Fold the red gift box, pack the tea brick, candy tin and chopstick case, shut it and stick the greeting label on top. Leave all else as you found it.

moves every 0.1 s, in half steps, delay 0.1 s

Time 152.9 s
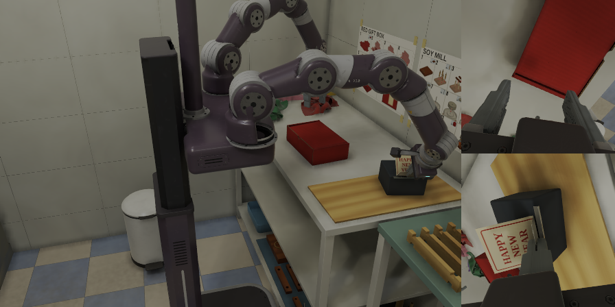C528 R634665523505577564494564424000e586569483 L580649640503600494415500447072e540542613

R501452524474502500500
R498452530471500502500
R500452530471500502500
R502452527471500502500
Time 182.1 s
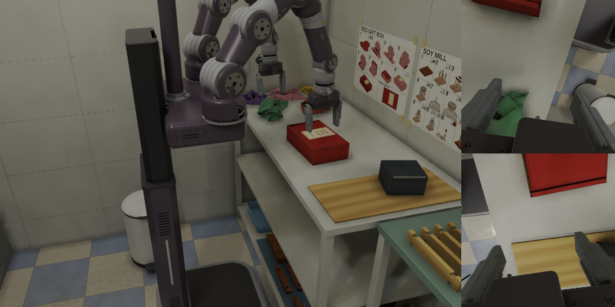C528 R573645570504600501595496530094e540528549 L539646668505598483405500468094e509532650

hold
hold
hold
hold
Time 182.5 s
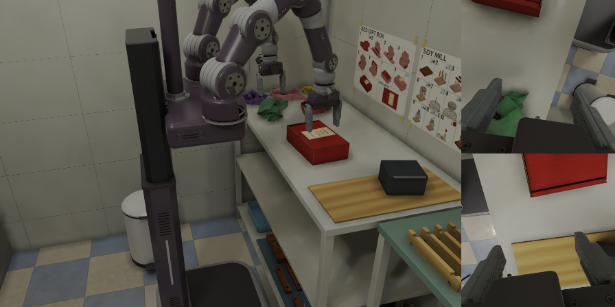C528 R573645570504600501595496530094e540528549 L539646668505598483405500468094e509532650

hold
hold
hold
hold
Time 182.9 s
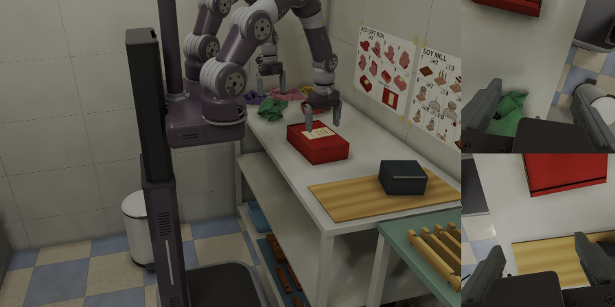C528 R573645570504600501595496530094e540528549 L539646668505598483405500468094e509532650

done
